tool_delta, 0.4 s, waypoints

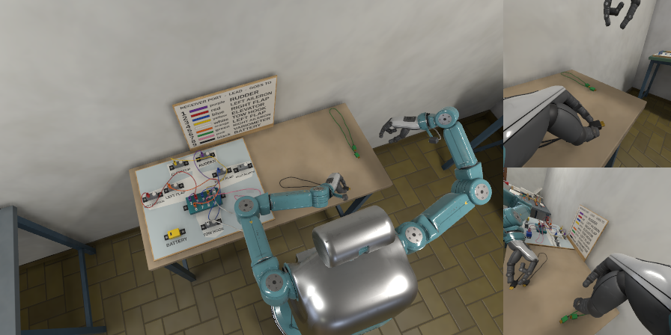R 525 1114 658, -28 95 -14, -85 -18 50, 15, tips 15 26 124, 15 68 126, 7 44 74. L 379 1292 516, 63 77 -4, -7 0 -100, 4, tips 16 -33 125, 16 -59 126, 6 -44 66. Base. Camera 1356, -2 90 43, 100 2 0

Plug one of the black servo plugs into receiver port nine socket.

R499500500500500500501t500499501i500500500m500500500 L497494542501498497496t501495499i501506498m500500500
